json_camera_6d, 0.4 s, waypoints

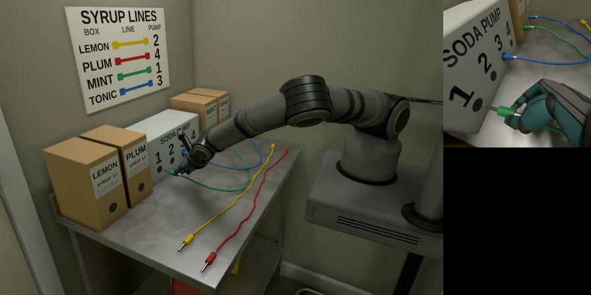R -144 86 948, -77 52 36, 45 4 89, 4, tips 13 26 104, 13 49 105, 6 38 53. Base. Camera 539, 0 -90 -43
{"arm": {"position": [-0.144, 0.086, 0.948], "rotation": [-0.449, -0.853, 0.266, 0.449, 0.042, 0.893], "gripper": 0.004, "thumb": [0.013, 0.026, 0.104], "index": [0.013, 0.049, 0.105], "middle": [0.006, 0.038, 0.053]}, "base": [0.000, 0.000, 0.000]}

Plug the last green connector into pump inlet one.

{"arm": {"position": [-0.157, 0.084, 0.955], "rotation": [-0.449, -0.853, 0.266, 0.448, 0.043, 0.893], "gripper": 0.000, "thumb": [0.015, 0.043, 0.098], "index": [0.016, 0.032, 0.098], "middle": [0.005, 0.038, 0.053]}, "base": [0.000, 0.000, 0.000]}
